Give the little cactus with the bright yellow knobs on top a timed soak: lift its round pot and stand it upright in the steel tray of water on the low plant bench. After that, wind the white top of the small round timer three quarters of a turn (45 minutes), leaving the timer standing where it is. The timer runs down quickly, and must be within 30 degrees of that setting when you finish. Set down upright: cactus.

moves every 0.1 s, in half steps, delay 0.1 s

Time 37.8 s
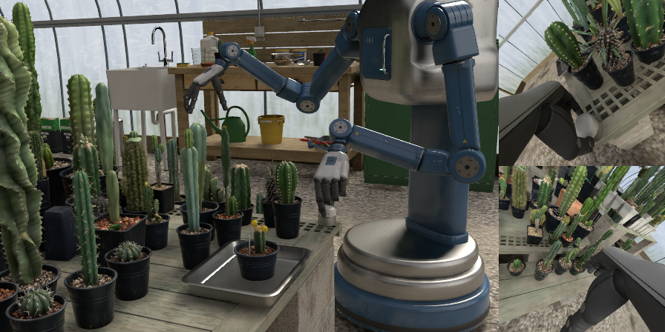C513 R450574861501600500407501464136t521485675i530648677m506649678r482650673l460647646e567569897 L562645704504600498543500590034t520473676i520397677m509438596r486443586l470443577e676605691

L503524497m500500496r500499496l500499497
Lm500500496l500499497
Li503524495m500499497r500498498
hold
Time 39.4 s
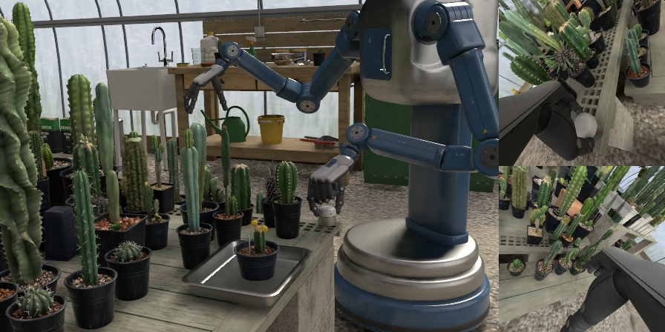C513 R450574861501600500407501464136t521485675i530648677m506649678r482650673l460647646e567569897 L562646705501600494597500523036t520474676i521398677m509436589r486439579l469440572e680588645

L503516497502562501500
L503516497502560499500
L504516495502560499500
L504516495502562499500
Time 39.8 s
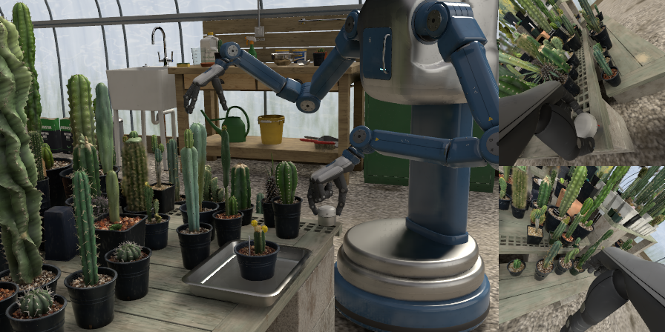C513 R450574861501600500407501464136t521485675i530648677m506649678r482650673l460647646e567569897 L562646705499600493598500480036t520474676i521398677m509436589r486439579l469440572e675576628

L506516495502562499500e452430423
L505516497504560499500
L505516497504560499500
L505516497503562497500
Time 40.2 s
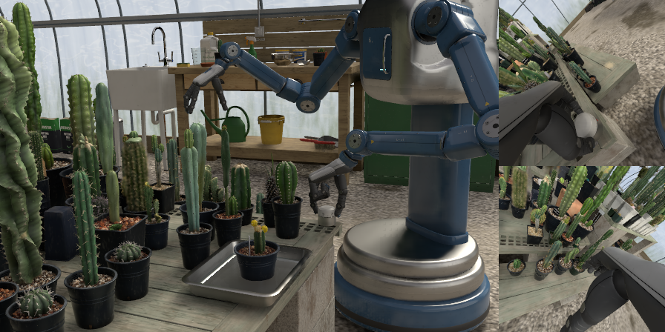C513 R450574861501600500407501464136t521485675i530648677m506649678r482650673l460647646e567569897 L562646705496600494581500441036t521474676i521398677m509436589r486439579l469440572e665563614

L506516495503562497500
L506516495503560497500
L506516495503556497500
L503516497501548496500
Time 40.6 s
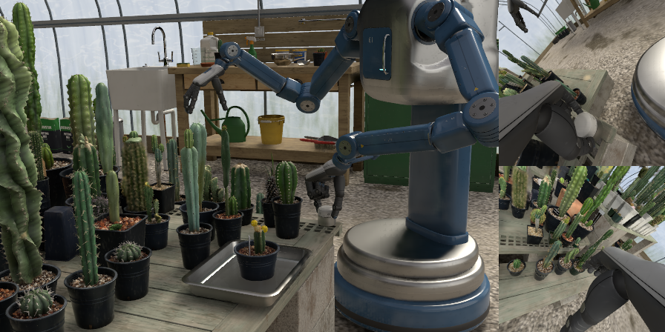C513 R450574861501600500407501464136t521485675i530648677m506649678r482650673l460647646e567569897 L562646704494600497549500413036t521474676i521398677m509436589r486439579l469440572e651552607

L503516497501536496500
hold
L503516497502506499500
L505516497
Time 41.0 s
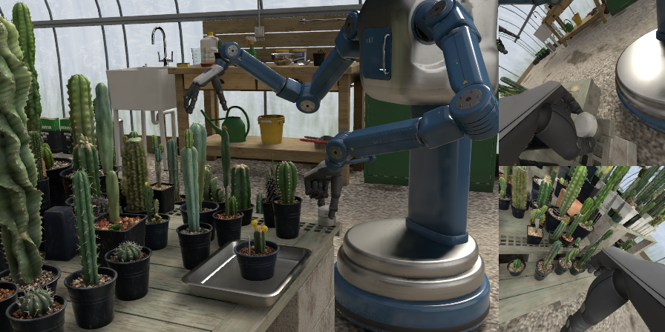C513 R450574861501600500407501464136t521485675i530648677m506649678r482650673l460647646e567569897 L562646704494600498531500405036t521474676i521398677m509436589r486439579l469440572e646550606

hold
L503512497t501481497i502516497
L502500499t500496500i500504500
L501492498t500501500i500499500
L501490498
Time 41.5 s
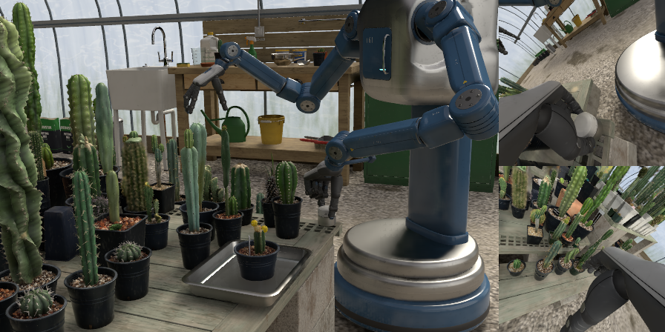C513 R450574861501600500407501464136t521485675i530648677m506649678r482650673l460647646e567569897 L562646704494600499530500405037t521475677i521397678m509436589r486439579l469440572e646549606

L501490498t500501500
L502494501i500499500
Lt500503500i500497500
Lt500507499i500491500m500502506r500502505l501502505
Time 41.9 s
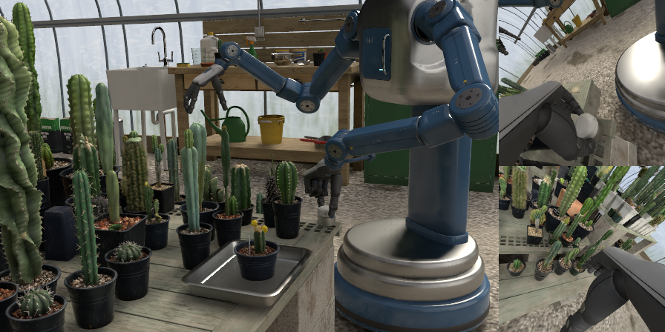C513 R450574861501600500407501464136t521485675i530648677m506649678r482650673l460647646e567569897 L562645704495600499530501405040t521477677i521395678m509436589r486439579l469440572e646549605

L502492499t500510499i500488500m500501508l500502504
L502472499498500499500t500510500i500488500m500501508r500502510l501503508
L502446499498498499500t500509500i500489500m500500509r500501507l500501505
L500416500500488500500t500509500i500490500m500501508r500500505l500500505
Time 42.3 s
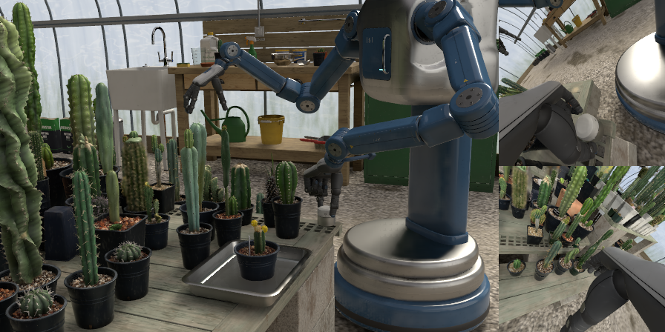C513 R450574860501600500407501464136t521485675i530648677m506649678r482650673l460647646e567569897 L562641704495600498530500405057t521488676i521382678m509438597r486442587l469443578e647547604

L502398501500476500500t500505500r500500503l501500502
L504390499500460500500m500500503r500500503l501500502
L502396499500454500500l501500502
L502416499502458501500r500501502l500500502
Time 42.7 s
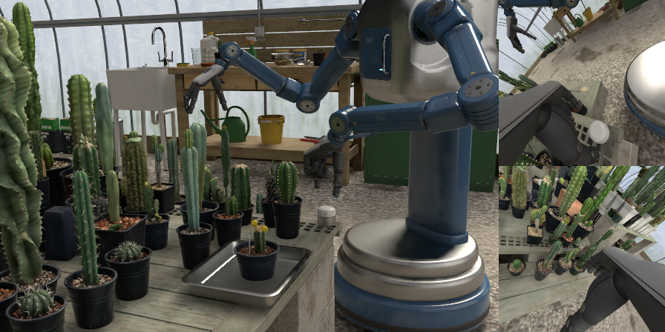C513 R450574861501600500407501464136t521485675i530648677m506649678r482650673l460647646e567569897 L562620704495600497549500413067t521494676i521374678m509438605r486442592l469443582e653541601

L500442500499470502500l500501502
L502472501
L502492501500496500500l501501501
hold
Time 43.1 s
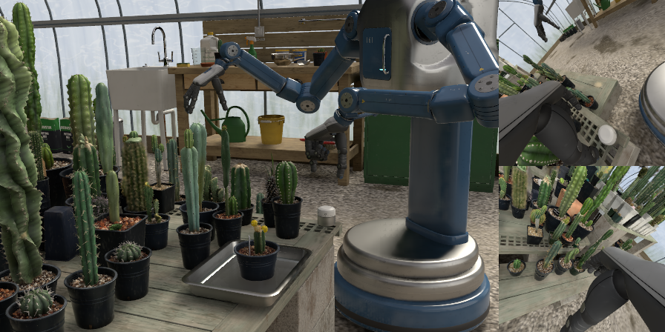C513 R450574861501600500407501464136t521485675i530648677m506649678r482650673l460647646e567569897 L562610704496600496564500423067t521494676i521374678m509438605r486443594l469444584e654541600

hold
hold
hold
L502500501
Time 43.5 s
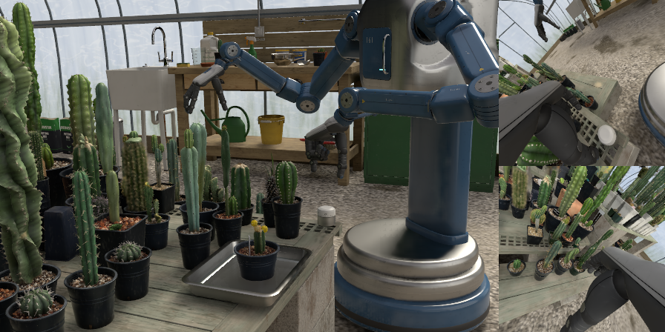C513 R450574861501600500407501464136t521485675i530648677m506649678r482650673l460647646e567569897 L562610704496600497564500423067t521494676i521374678m509438605r486443594l470445585e655541600

hold
hold
hold
hold
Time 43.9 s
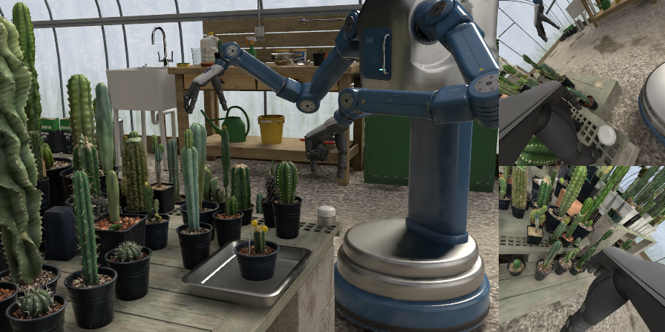C513 R450574861501600500407501464136t521485675i530648677m506649678r482650673l460647646e567569897 L562611704496600497564500423067t521494676i521374678m509438605r486443594l470445585e654541600

hold
hold
hold
hold
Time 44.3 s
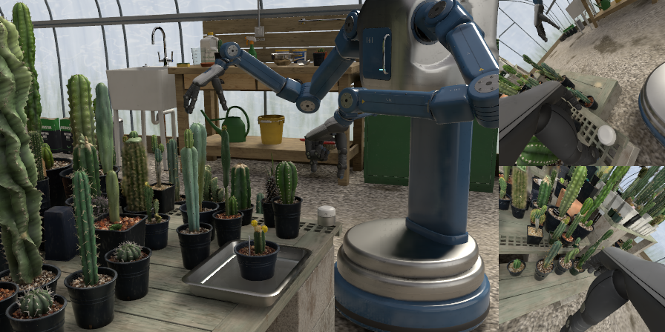C513 R450574861501600500407501464136t521485675i530648677m506649678r482650673l460647646e567569897 L562611704496600497564500423067t521494676i521374678m509438605r486443594l470445585e654541600

hold
hold
hold
hold
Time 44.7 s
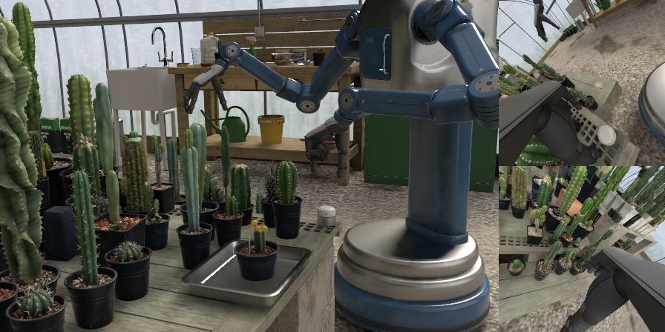C513 R450574861501600500407501464136t521485675i530648677m506649678r482650673l460647646e567569897 L562611704496600497564500423067t521494676i521374678m509438605r486443594l470445585e654541600

hold
hold
hold
hold
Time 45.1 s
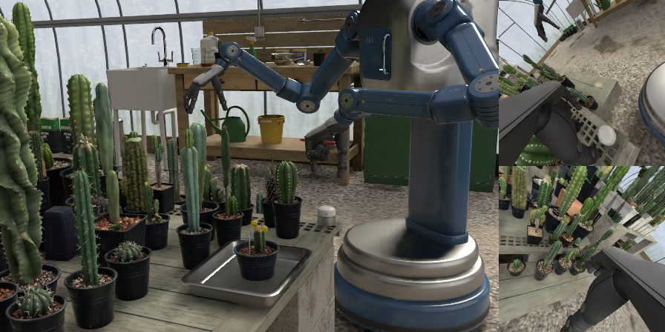C513 R450574861501600500407501464136t521485675i530648677m506649678r482650673l460647646e567569897 L562611704496600497564500423067t521494676i521374678m509438605r486443594l470445585e654541600

done
